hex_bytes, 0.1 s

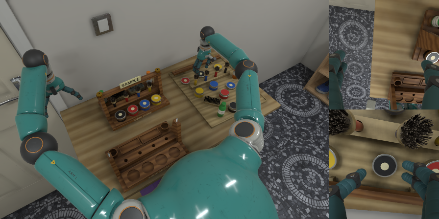R 212 866 974, 1 100 0, -76 1 -65, 62, tips 0 -40 146, 12 39 147, -12 39 147. L -428 699 571, 0 100 0, 82 0 58, 126, tips 0 75 145, 12 -74 147, -12 -74 147. Base. Camera 924, -1 79 61, 100 1 0

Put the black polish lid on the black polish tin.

7F480286280080080081B800800800800800800800800800800800800800800800000800800800800800800800800800800800800
